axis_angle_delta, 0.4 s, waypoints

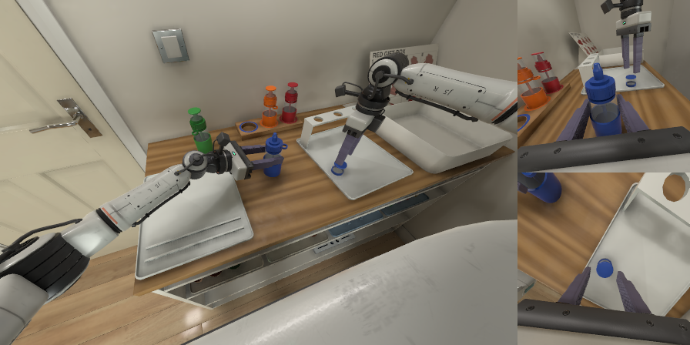R 443 -444 944, 0 0 -100, 43 -90 0, 58. L 530 -224 945, 14 -95 -27, -99 -15 0, 57. Base. Head -20 49. Camera 143 -27 1342, 62 -23 -75, -34 -94 0

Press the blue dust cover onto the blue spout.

right position: -0.1 -0.3 -0.7; rotation: -0.77 -0.56 -0.30 0.1
left position: 0.0 0.0 0.0; rotation: -0.53 0.36 -0.77 0.1; gripper: 4.7
base: 0.0 0.0 0.0
